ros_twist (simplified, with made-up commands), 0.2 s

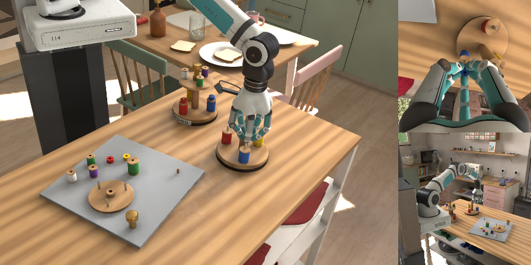R 687 327 118, 0 -1 -100, 32 95 -1, 16, tips 0 -15 146, 14 -4 147, 10 13 146, -10 13 146, -15 -5 146. Base. Camera 1370 -234 754, -69 41 -59, 48 88 5

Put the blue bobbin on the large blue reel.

twist: {linear: {x: -0.001, y: 0.004, z: -0.027}, angular: {x: 0.03, y: -0.03, z: 0.02}}
gripper: {position: 0.001}
thumb: {thumb_x: 0.000, thumb_y: 0.000, thumb_z: 0.000}
index: {index_x: 0.000, index_y: 0.000, index_z: 0.000}
middle: {middle_x: 0.000, middle_y: 0.000, middle_z: 0.000}
ring: {ring_x: 0.000, ring_y: 0.000, ring_z: 0.000}
little: {little_x: 0.000, little_y: 0.000, little_z: 0.000}
cmd_vel: {linear: {x: 0.000, y: 0.000}, angular: {z: 0.00}}
